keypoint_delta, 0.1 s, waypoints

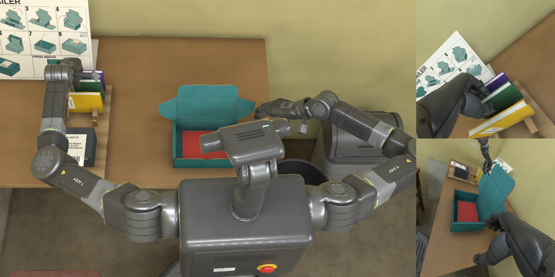R 272 1468 866, -18 98 -10, -85 -10 51, 72, tips 15 3 125, 21 90 126, 4 90 126, -13 91 122, -27 91 109. L -355 1485 1039, 0 100 6, 2 6 -100, 8, tips 16 -34 124, 22 -57 125, 4 -57 125, -13 -57 123, -27 -54 109. Base. Camera 2420, 5 87 49, 100 -5 0

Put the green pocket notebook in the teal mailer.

R501499498500501501500501501t500500500i500500500m500500500r500500500l500501499 L502456497500500509500501494t502479492i499512496m500504498r501506497l500500500 B500500500
